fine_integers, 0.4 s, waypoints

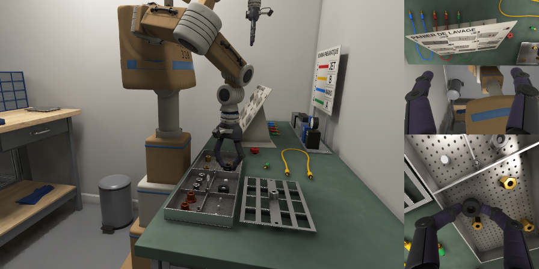R 304 -326 914, 0 0 -100, -86 50 0, 27, tips 0 -23 146, 0 21 146. L 374 166 1357, 0 0 -100, 0 -100 0, 126, tips 0 75 146, 0 -74 147. Base. Camera 340 -1101 1218, -15 96 -25, 99 16 1
30441,-32567,91361,-15660,27222,66,2693,0,-2263,14551,0,2091,14627,37432,16629,135670,-31404,-6,37,12610,0,7456,14602,0,-7405,14655,0,0,0

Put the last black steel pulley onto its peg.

30412,-34509,94015,-18006,25734,-2,1218,0,-1363,14351,0,791,14227,37389,16604,135684,-31415,-7,17,12610,0,7456,14601,0,-7405,14655,5,4,0
